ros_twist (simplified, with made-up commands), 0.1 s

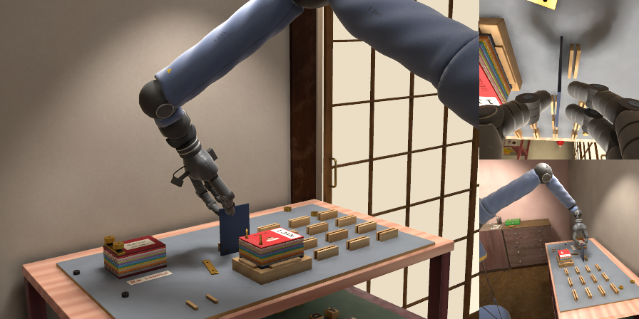R 670 -740 141, -37 -33 -87, 67 -74 0, 17, tips 0 -21 177, 15 19 178, -15 19 178. Base. Camera 377 673 552, 17 -97 -20, -99 -17 -2

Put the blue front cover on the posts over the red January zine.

twist: {linear: {x: 0.005, y: 0.001, z: -0.041}, angular: {x: 0.00, y: 0.00, z: 0.00}}
gripper: {position: 0.007}
thumb: {thumb_x: 0.000, thumb_y: 0.000, thumb_z: 0.000}
index: {index_x: 0.000, index_y: 0.000, index_z: 0.000}
middle: {middle_x: 0.000, middle_y: -0.017, middle_z: 0.000}
cmd_vel: {linear: {x: 0.000, y: 0.000}, angular: {z: 0.00}}
